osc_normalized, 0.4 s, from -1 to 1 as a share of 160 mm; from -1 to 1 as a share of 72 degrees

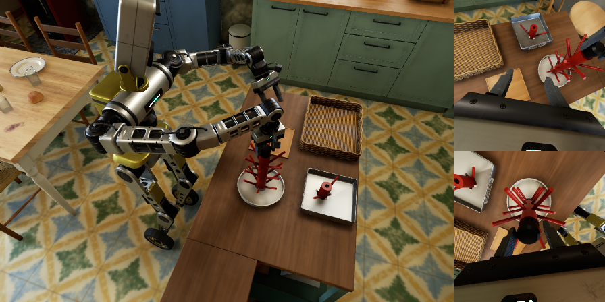R 552 34 280, 0 0 -100, -68 -73 0, 54. L 513 255 320, 56 -27 -78, -44 -90 0, 64. Base. Camera 690 -628 1119, -26 56 -78, 92 39 -2

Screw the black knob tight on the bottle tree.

[-0.002, 0.000, -0.002, -0.007, -0.002, 0.637, 0.41, 0.000, 0.000, 0.000, 0.000, 0.000, 0.000, -0.17, 0.000, 0.000, 0.000]
